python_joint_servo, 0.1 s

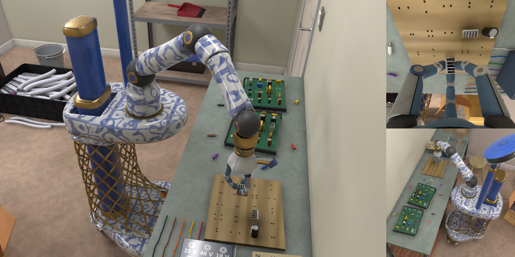R joints 20 48 -29 79 25 59 64, 497 -340 116, 1 0 -100, -47 -88 0, 14, tips 0 -17 146, 13 8 146, -12 6 145. Torso joints 539. Base. Camera 512 -1126 940, -17 78 -61, 98 22 0
arm.servo_j([0.351, 0.832, -0.509, 1.379, 0.437, 1.037, 1.118])
arm.gripper.move(0.014)
arm.move_thumb(0.000, -0.017, 0.146)
arm.move_index(0.013, 0.008, 0.146)
arm.move_middle(-0.012, 0.006, 0.145)
torso.move(0.539)
base.move(0.000, 0.000, 0.000)

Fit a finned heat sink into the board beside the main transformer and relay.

arm.servo_j([0.206, 0.732, -0.520, 1.561, 0.422, 0.963, 1.200])
arm.gripper.move(0.000)
arm.move_thumb(0.000, -0.007, 0.142)
arm.move_index(0.004, -0.003, 0.139)
arm.move_middle(-0.004, 0.002, 0.141)
